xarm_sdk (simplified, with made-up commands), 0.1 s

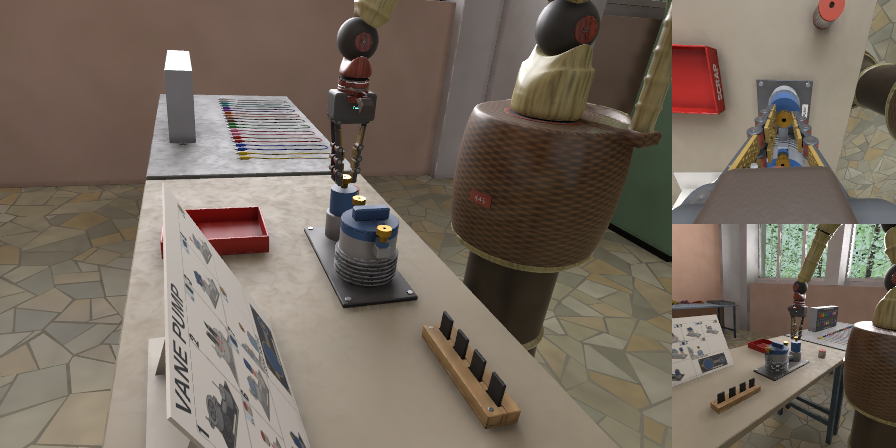R 485 -154 161, 0 0 -100, -97 24 0, 24. Base. Camera 1084 655 515, -53 -73 -43, -83 56 7
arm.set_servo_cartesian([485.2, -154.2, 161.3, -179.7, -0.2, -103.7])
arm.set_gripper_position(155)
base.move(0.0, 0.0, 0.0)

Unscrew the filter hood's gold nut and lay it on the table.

arm.set_servo_cartesian([484.3, -154.4, 161.7, -179.8, -0.1, -72.7])
arm.set_gripper_position(0)
base.move(0.0, -0.2, 0.0)
